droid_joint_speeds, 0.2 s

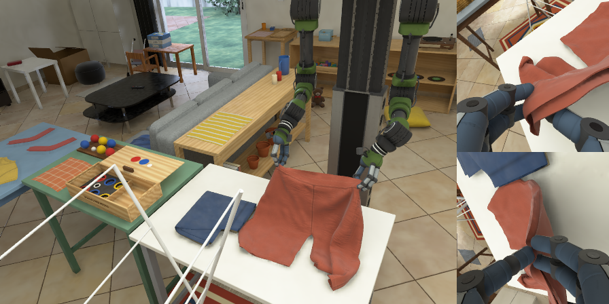R joints -13 -16 109 -32 -31 -136, 518 -155 1027, 47 6 -88, -88 17 -45, 0, tips 0 -6 141, 12 7 144, -12 6 145. L joints 8 -12 106 -142 80 -158, 526 188 1026, 79 -10 -61, -45 -77 -46, 0, tips 0 5 142, 12 -7 144, -12 -6 144. Torso joints 841. Base. Camera 1619 397 1852, -69 -50 -52, -54 84 -9

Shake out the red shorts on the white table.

[0.04, 0.29, 0.14, 0.13, -0.15, -0.14, 1.00, 0.000, 0.000, 0.000, 0.000, 0.000, 0.000, 0.000, 0.000, 0.000, 0.01, 0.29, 0.12, 0.05, 0.15, 0.12, 1.00, 0.000, 0.000, 0.000, 0.000, 0.000, 0.000, 0.000, 0.000, 0.000, 0.000, 0.000, 0.000, 0.00]
